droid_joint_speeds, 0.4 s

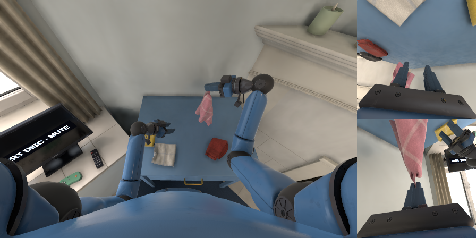R joints 13 25 117 60 -102 -37, 580 -141 546, 44 76 -47, -86 50 0, 2. L joints -6 -4 115 35 -78 -47, 497 49 302, 43 -61 -67, 82 57 0, 40. Torso joints 679. Base. Head 0 56. Camera 101 0 987, 56 0 -83, 0 -100 0

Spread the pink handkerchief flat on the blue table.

[0.00, 0.00, 0.00, 0.00, 0.00, 0.00, 1.00, 0.00, 0.00, 0.00, 0.00, 0.00, 0.00, 0.57, 0.000, 0.000, 0.000, 0.000, 0.00, 0.00]
